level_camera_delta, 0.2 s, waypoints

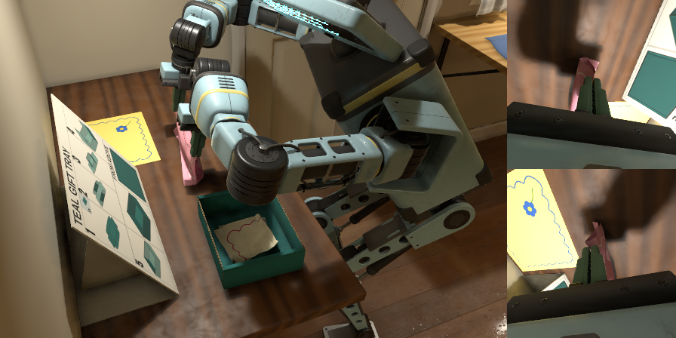R -197 727 1112, -21 97 -7, 92 23 32, 2. L -126 726 914, -21 97 -8, -92 -23 -32, 2. Base. Camera 823, 1 65 76, 100 -2 0

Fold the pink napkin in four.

R510508504498500506498 L510509503498500507501 B500500500
